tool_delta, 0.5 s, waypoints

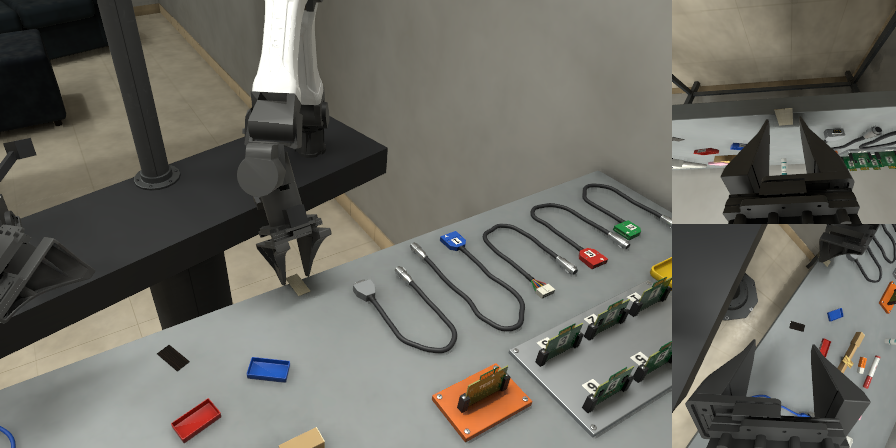R -336 457 500, 45 86 22, 81 -30 -49, 75. L -69 603 642, 27 84 -48, 86 1 50, 40. Camera 620, 0 61 79, 100 0 0

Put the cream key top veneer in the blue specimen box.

L512497497499503500500
